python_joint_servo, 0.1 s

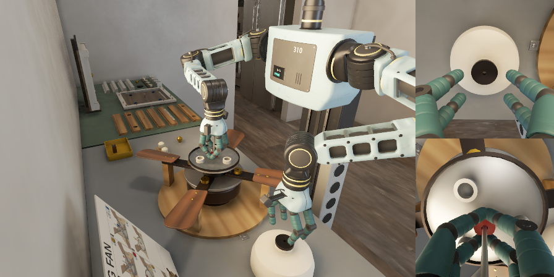R joints 75 23 -90 106 -105 88 139, 388 -18 171, 0 0 -100, -57 82 0, 0, tips 20 -2 130, 19 5 131, -19 3 131, -19 -4 130. L joints 66 82 -92 124 -108 71 -46, 352 322 126, 0 0 -100, -1 -100 0, 54, tips 19 35 131, 19 -35 131, -19 -35 131, -19 35 131. Torso joints 803. Base. Camera 744 684 631, -38 -80 -46, -90 43 -1
right.servo_j([1.301, 0.402, -1.567, 1.855, -1.839, 1.543, 2.418])
right.gripper.move(0.000)
right.move_thumb(0.020, -0.002, 0.130)
right.move_index(0.019, 0.005, 0.131)
right.move_middle(-0.019, 0.003, 0.131)
right.move_ring(-0.019, -0.004, 0.130)
left.servo_j([1.156, 1.437, -1.597, 2.173, -1.879, 1.246, -0.797])
left.gripper.move(0.054)
left.move_thumb(0.019, 0.035, 0.131)
left.move_index(0.019, -0.035, 0.131)
left.move_middle(-0.019, -0.035, 0.131)
left.move_ring(-0.019, 0.035, 0.131)
torso.move(0.803)
base.move(0.000, 0.000, 0.000)

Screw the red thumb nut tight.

right.servo_j([1.280, 0.402, -1.546, 1.857, -1.856, 1.562, 2.687])
right.move_thumb(0.018, 0.006, 0.126)
right.move_index(0.019, -0.008, 0.124)
right.move_middle(-0.019, -0.010, 0.124)
right.move_ring(-0.019, 0.008, 0.124)
left.move_ring(-0.019, 0.035, 0.130)
